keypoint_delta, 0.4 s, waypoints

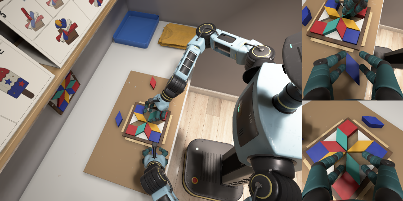R -34 830 394, -53 80 -28, -47 0 88, 42, tips 19 -29 131, 19 29 131, -19 29 131, -19 -29 131. L -13 819 198, 2 81 59, 100 0 -3, 28, tips 19 22 131, 19 -22 131, -19 -24 132, -19 24 132. Base. Camera 1743, -3 87 50, 100 4 0

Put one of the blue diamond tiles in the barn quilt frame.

R499475542514497482496497482t500500500i500500500m500500500r500500500 L520476545459500510454500479t500500500i500498501m500502499r500497500
